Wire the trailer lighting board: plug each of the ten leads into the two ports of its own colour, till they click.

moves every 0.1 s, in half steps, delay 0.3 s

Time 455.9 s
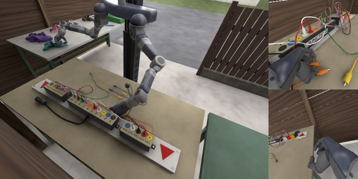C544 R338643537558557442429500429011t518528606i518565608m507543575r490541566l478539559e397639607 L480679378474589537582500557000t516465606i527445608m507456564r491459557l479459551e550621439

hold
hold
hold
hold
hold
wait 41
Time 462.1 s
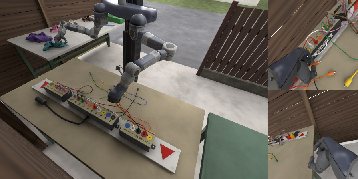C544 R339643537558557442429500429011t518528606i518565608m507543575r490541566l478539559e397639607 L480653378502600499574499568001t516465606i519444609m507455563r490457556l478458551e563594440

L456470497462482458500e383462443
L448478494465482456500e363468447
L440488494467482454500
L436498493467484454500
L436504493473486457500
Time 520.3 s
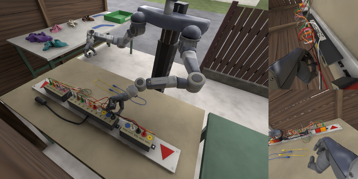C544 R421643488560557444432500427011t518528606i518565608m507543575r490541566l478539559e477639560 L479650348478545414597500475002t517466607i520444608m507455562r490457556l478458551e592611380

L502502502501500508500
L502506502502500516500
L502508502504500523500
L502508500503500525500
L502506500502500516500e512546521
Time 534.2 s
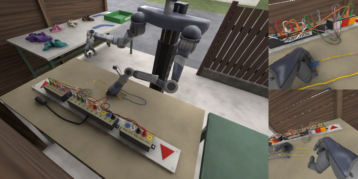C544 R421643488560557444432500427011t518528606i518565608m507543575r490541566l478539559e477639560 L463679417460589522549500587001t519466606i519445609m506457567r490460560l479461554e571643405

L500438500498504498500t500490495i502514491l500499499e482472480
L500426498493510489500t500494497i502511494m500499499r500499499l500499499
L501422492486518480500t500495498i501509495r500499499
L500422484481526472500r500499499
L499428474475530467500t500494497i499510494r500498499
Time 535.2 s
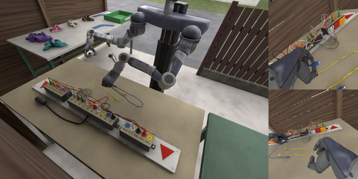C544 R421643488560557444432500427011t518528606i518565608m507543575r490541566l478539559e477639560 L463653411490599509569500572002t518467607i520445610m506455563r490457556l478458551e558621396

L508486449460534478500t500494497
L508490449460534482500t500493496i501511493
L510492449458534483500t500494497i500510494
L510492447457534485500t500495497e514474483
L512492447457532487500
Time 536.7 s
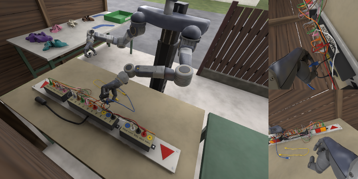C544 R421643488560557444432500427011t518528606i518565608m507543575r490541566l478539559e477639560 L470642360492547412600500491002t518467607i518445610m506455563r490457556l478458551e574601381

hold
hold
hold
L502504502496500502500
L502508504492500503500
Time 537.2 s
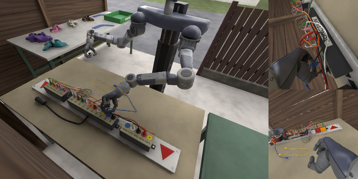C544 R421643488560557444432500427011t518528606i518565608m507543575r490541566l478539559e477639560 L471649351490546412599500489002t518467607i518445610m506455563r490457556l478458551e577605381

L501508506489500505500
L501506506489500505500
L502504504494500503500
hold
hold
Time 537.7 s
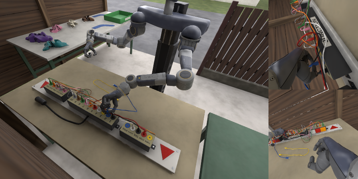C544 R421643488560557444432500427011t518528606i518565608m507543575r490541566l478539559e477639560 L471650351489541409599502489002t518467607i518445610m506455563r490457556l478458551e577608382

hold
L504502504502500500500
L505504509506500499500
L505504507
L504504500
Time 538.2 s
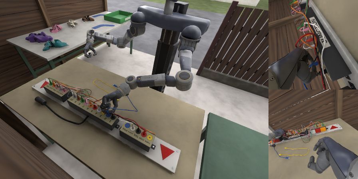C544 R421643488560557444432500427011t518528606i518565608m507543575r490541566l478539559e477639560 L471651352489538408599503489002t518467607i518445610m506455563r490457556l478458551e577610382

L502506500
L502506500
L502506500
L502508500
L502510500508500499500t500494497
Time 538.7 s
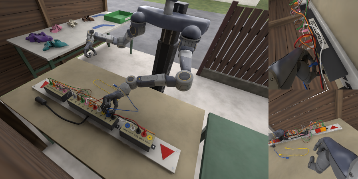C544 R421643488560557444432500427011t518528606i518565608m507543575r490541566l478539559e477639560 L471653353489541409599502489002t518467607i518445610m506455563r490457556l478458551e577610382

L504510500516500498500t501493496i503511493
L504508500518500498500t502492496i503512493
L504508500518500498500t502491495i503513492
L504506500512500497500t502489494i503514491
Lt502488493i504515490
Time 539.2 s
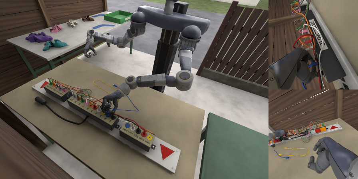C544 R421643488560557444432500427011t518528606i518565608m507543575r490541566l478539559e477639560 L471654353489547412599502489001t517466607i518445610m506455563r490457556l478458551e577610382

Li503515490
hold
Lt502485492i504518488r500500501
L506508501501500506500t504477485i506525480m500500501r500501501l500500501
L508510501503500510500t505473480i507528475
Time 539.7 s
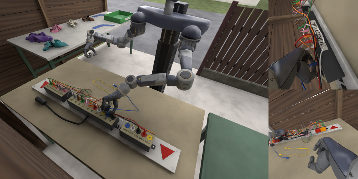C544 R421643488560557444432500427011t518528606i518565608m507543575r490541566l478539559e477639560 L471655353490553416599502489001t517466607i519445609m506455563r490457556l478458551e577608382

L508512501t505472480e508510501
L506516503m500500499
L504520502t505473480r499499499l500500499
L504524502
L504526500
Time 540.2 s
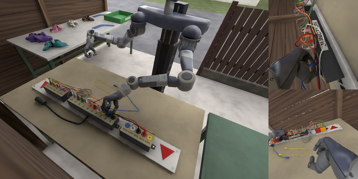C544 R421643488560557444432500427011t518528606i518565608m507543575r490541566l478539559e477639560 L471655353487553416599507489000t517465606i518444609m506455564r490457557l478458551e579610382

L506522503
hold
hold
hold
L504512502
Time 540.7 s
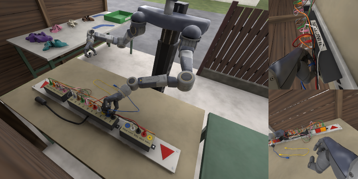C544 R421643488560557444432500427011t518528606i518565608m507543575r490541566l478539559e477639560 L472657353487552416599507489000t515464606i518443610m506455562r489457556l478458551e579611382

L502506502
L502502502i508530474
L502498502
L502498502
hold
hold
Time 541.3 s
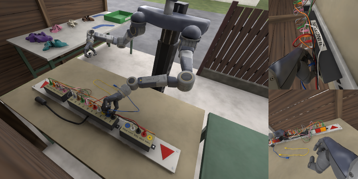C544 R421643488560557444432500427011t518528606i518565608m507543575r490541566l478539559e476639560 L471656353488553416599507489000t516464606i518444609m506455562r489457556l478458551e579611382

Lt505476485i506528480m500500501r500501501l501500501
Lt504492505i501511502m500501505r501502503l501500503
Lt500517517i497479516m500502508r500501505l501501505
Lt496529515i496468513m500501506r500501505l500502504
L503504492t496534509i498464507m500500504l500501503
Lt499528503i500471500m500499505r500500502
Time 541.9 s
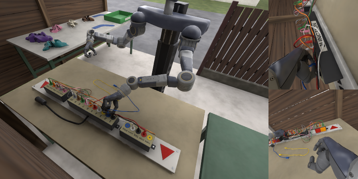C544 R421643488560557444432500427011t518528606i518565608m507543575r490541566l478539559e477639560 L471656354487553416599507489001t516467612i518445614m506456566r490458558l478459553e579610382

L512490501t501529500i501478498r500500502l501500502
L520474518t501531498i502484497r500500502
L524452537t498514499i501500500r500501503l501501502e507472491
L525426551502498500500t498488499i501518502m500500497r500501500l501500500
L521422567510494499500t501461496i502538499r500500498l500500498
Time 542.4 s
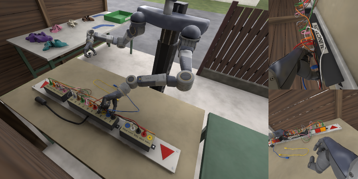C544 R420643488560557444432500427011t518528606i518565608m507543575r490541566l478539559e477639560 L470655356487554417599507488040t518485626i514404625m506456574r490459563l478460557e579610382

L516438576523484496500t500501500i500500499m500500501r500500501l500500501
L511462584532478497500i499487499
L509482587542472499500e448494514
L507494585546468501500e446502518
L503500581548468503500e451514521
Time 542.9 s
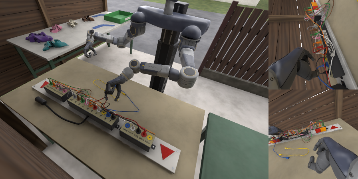C544 R421643488560557444432500427011t518528606i518565608m507543575r490541566l478539559e477639560 L476639372494563422600507498032t516485625i516419626m506456573r490460564l479461558e579602380

L504508577548468507500e464528520
L504508573547468511500e472530519
L507510569547468513500e480534518
L507508569545470515500e486538519
L507510569544470519500e494544517
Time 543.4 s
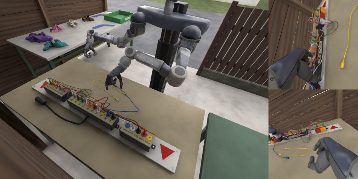C544 R421643488560557444432500427011t518528606i518565608m507543575r490541566l478539559e477639560 L477640396509590457596505529049t515497625i515409625m506456575r490459566l479461559e566605385

L507512569544468523500e502550518
L508512571542468525500
L510514576539468526500
L509522581537470528500
L509530583533470530500
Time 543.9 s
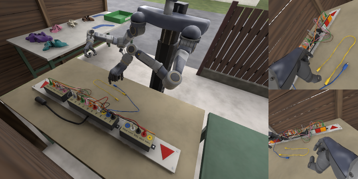C544 R421643488560557444432500427011t518528606i518565608m507543575r490541566l478539559e477639560 L478644417498600500582502557050t515497625i515409625m506456575r490459566l479461559e564616390

L510544576527474527500e520568540
L509556561522480522500e530562537
L506560541514488516500e531550532
L504558519505494507500e528536521
L503544506e519520512
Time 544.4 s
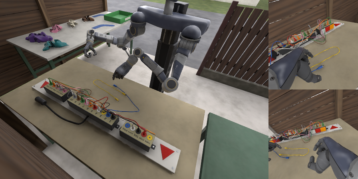C544 R421643488560557444432500427011t518528606i518565608m507543575r490541566l478539559e477639560 L479652439469592525564500577050t515497625i515409625m506456575r490459566l479461559e567635399

L504520502e508508503
hold
hold
hold
L500510498511500493500
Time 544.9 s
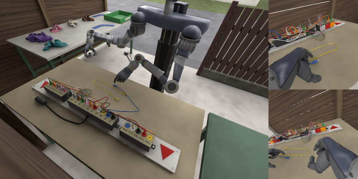C544 R421643488560557444432500427011t518528606i518565608m507543575r490541566l478539559e477639560 L479663443464589527560500580050t515497625i515409625m506456575r490459566l479461559e573643404

L498520496520498486500
L498526496518498486500
L500528498513500489500
L502526498
L504520498
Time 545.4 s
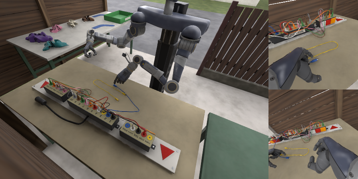C544 R421643488560557444432500427011t518528606i518565608m507543575r490541566l478539559e477640560 L479666442469588535559489580050t515497625i515409625m506456575r490459566l479461559e573644405

L506514503500500500500
L507510507
L511506513i500501500e502500500
L514504518
L514500518
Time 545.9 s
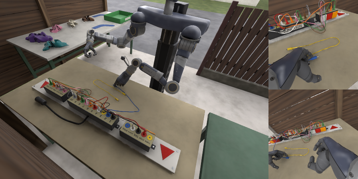C544 R421643488560557444432500427011t518528606i518565608m507543575r490541566l478539559e477640560 L479672442472588539559484579050t515497625i515407625m506456575r490459566l479461559e575645406

L516498518
L514498518
L512500515
L509500509
hold
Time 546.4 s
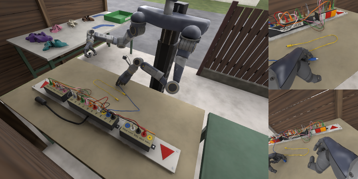C544 R421643488560557444432500427011t518528606i518565608m507543575r490541566l478539559e477639560 L482672447473588539559483579050t515497625i515409625m506456575r490459566l479461559e576647407

hold
hold
L497500494496500504500t500499499i500504496
L493500487491500509500t500495495i500513483
L492500485489500511500t501490487i501512483
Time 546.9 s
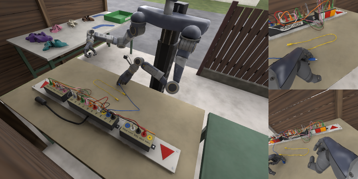C544 R421643488560557444432500427011t518528606i518565608m507543575r490541566l478539559e477639560 L483672448473588539559483579050t515497625i515409625m506456575r490459566l479461559e576647408

L492500485487500509500t500490484i501509489e501496494
L490502483487500509500t500491487i501509497e499494494
L490502485489500509500t500489494i501511500e502498496
L495506491493500505500t501490498i501505500
L498510498t501494500
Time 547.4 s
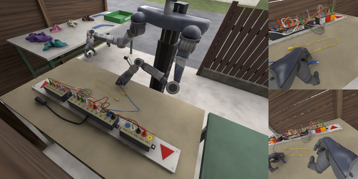C544 R421643488560557444432500427011t518528606i518565608m507543575r490541566l478539559e477639560 L481673445467589531560495580030t516485610i516425608m506456575r490459566l479461559e577647408

L500512502t500495498i501506497m500500498r500500499l500500499
L500512504t500503500i500502500m499500500r500500501l500500501
L500512504t501499500r500500501l500500501
L500512502t501497499i501504499m500501500r500501500l501500500
L500510502t501486495i502513494m501500497r500500497l501500497
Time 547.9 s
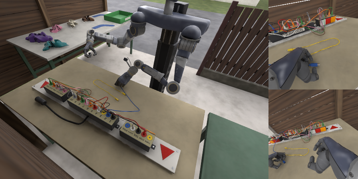C544 R421643488560557444432500427011t518528606i518565608m507543575r490541566l478539559e477639560 L479675443464589527560500580013t517473606i518435607m506456574r490459565l479461559e578647408

L502508502t500498499i500501499m501500500r500500499l501500500
L502506500t500502502i499494503m500500501r500500501l500500501
L502506500t500505502i499492503
L502502500t500502501i499496501
hold
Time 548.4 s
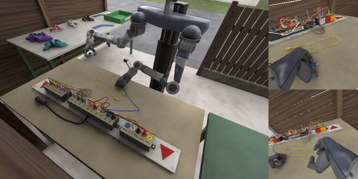C544 R421643488560557444432500427011t518528606i518565608m507543575r490541566l478539559e477639560 L478678444464589527560500580005t518469604i518440605m507457573r490460565l479461559e578648409

Lm500499501
hold
Li500501500
L504500496500508500500m500500502
L507498493500516500500e516490480
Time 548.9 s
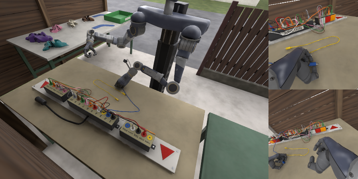C544 R421643488560557444432500427011t518528606i518565608m507543575r490541566l478539559e477639560 L478679443464589527560500580011t518471606i517434608m506456573r490460566l479461560e578649409

L509496491500520502500e519486476
L509496493500518502500
L506498497500512500500m500500499
L502502500
hold
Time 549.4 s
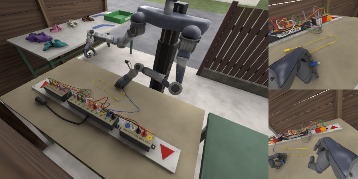C544 R421643488560557444432500427011t518528606i518565608m507543575r490541566l478539559e477639560 L479679442467589531569500573011t518471606i517435608m506456575r490460566l479461560e581647406

hold
hold
hold
Lt500496500i501505500
hold
hold
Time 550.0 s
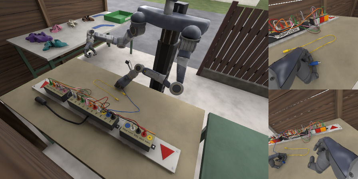C544 R421643488560557444432500427011t518528606i518565608m507543575r490541566l478539559e477639560 L479679442468589532571500570011t518471606i517435607m506456574r490460566l479461560e582646404

Lt499497500i500505500
hold
Li500502500
Lt500499499i500503499
Lt501494497i502507496m500500497r500500498l500500498
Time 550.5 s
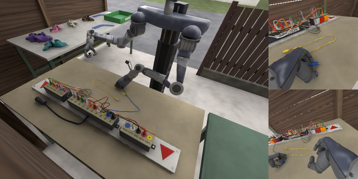C544 R421643488560557444432500427011t518528606i518565608m507543575r490541566l478539559e477639560 L480679442468589532571500570003t518467606i518441608m506456574r490460566l479461560e582646404

Lt501490495i502511494r500500497
Lt501491496i502510495m500500497r500500497l501500497
Lt500495498i501506498m500500497r500500497
Lt500496499i501504499m500500497r500500497l501499497
Lt500496498m500500497r500500497
Lt500495497i501506497m500500497r500500497l500500498
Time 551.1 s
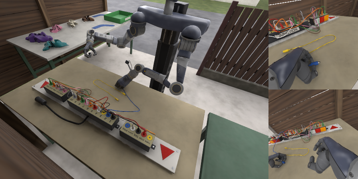C544 R421643488560557444432500427011t518528606i518565608m507543575r490541566l478539559e477639560 L480679442468589532571500570001t518466606i519444607m507456571r490460563l479461557e582646404

Lt500493497i501507496m500500497r500499497l500500498
L502486500t500496498i500505497m500500497l500500498
L502460500m500500497r500499498l500499498
L502432496496502498500m500499498e472472477
L503414494491508491500r499499499l500499499e452450465
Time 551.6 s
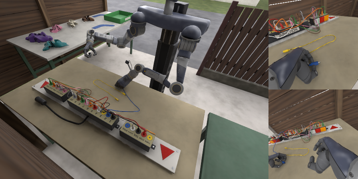C544 R421643488560557444432500427011t518528606i518565608m507543575r490541566l478539559e477639560 L480679442468589532571500570001t518466606i519443607m507456566r490460559l479460554e582646404

L504404482484514484500m500499499l500499499e442430458
L506404462476520479500r500499499e447416454
L512418441470524477500t500494497i501507497r500498499e463412454
L516440423466526476500t500496498i501505498e487420456
L519462414462526476500e502430462
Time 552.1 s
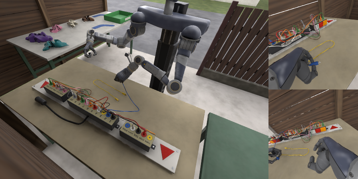C544 R421643488560557444432500427011t518528606i518565608m507543575r490541566l478539559e477639560 L480661440476593527575500566002t518466606i519443607m507455563r490458557l478459551e573636397

L520480410460526478500e511440469
L520490412458528479500i501505497e517448474
L519492416456528481500e521452476
L521492418456528483500t500495497i501506496e524456479
L521492418455528485500t500496498i501505497e532460479
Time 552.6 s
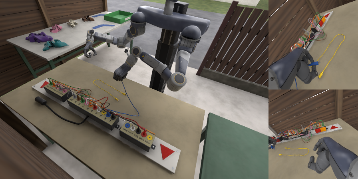C544 R421643488560557444432500427011t518528606i518565608m507543575r490541566l478539559e477639560 L485647418501600498588500547002t518466606i519443608m507455563r490457556l478458551e570616386

L523492416453528489500e538464482
L525494416453528491500e546468483
L525494414454526493500
L526494410454526497500
L526494406456528499500
